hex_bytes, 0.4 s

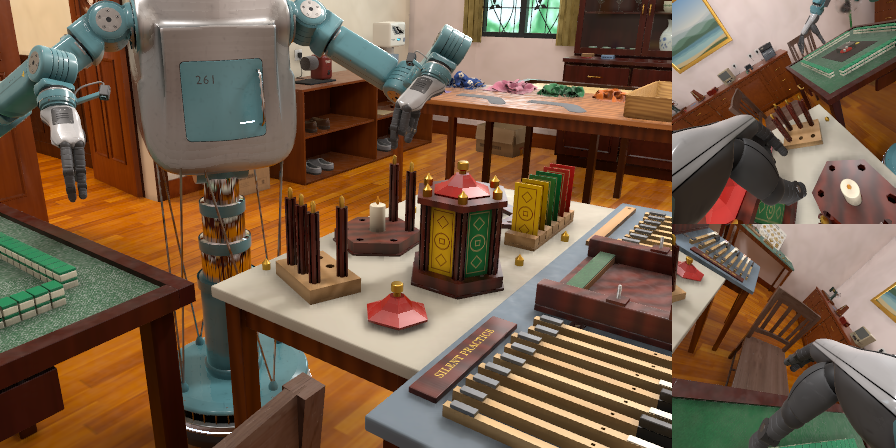R -464 314 1079, 0 100 0, 37 0 -93, 96, tips 15 -12 123, 21 106 124, 4 106 125. L 138 291 1316, -18 98 12, 54 -1 84, 29, tips 15 -16 125, 15 -77 126, 6 -43 74. Base. Camera 544, 0 34 94, 100 1 0

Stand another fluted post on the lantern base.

80080080080080080000080080080080080080080080080082F3937127FC8017E3B23800800800800800800800800800800800800
